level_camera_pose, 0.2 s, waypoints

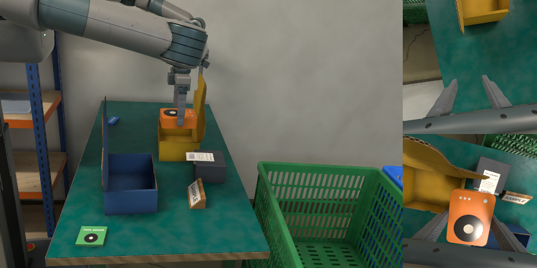R -40 484 1158, 0 100 0, 19 0 -98, 95. L -3 489 1618, -1 100 0, -99 -1 -13, 61. Base. Camera 695, 4 43 90, 100 -9 0
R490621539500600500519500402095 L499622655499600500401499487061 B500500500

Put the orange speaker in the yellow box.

R491628556500600500516500401085
